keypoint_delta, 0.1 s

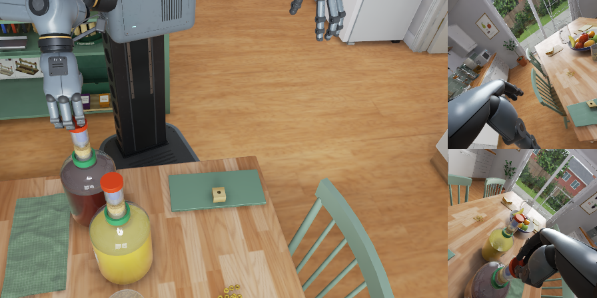R -255 600 620, 1 100 -2, 22 -2 -98, 11, tips 17 34 122, 25 60 124, 6 64 123, -14 64 121. L 243 465 851, 0 100 0, -49 0 87, 96, tips 17 13 122, 29 -106 123, 6 -107 125, -18 -107 121. Camera 939, 7 73 68, 100 -9 0

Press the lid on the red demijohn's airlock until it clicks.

R501521496499499496494501517t501508498i500495499m500498500r500500500 L500501495501500501501501501
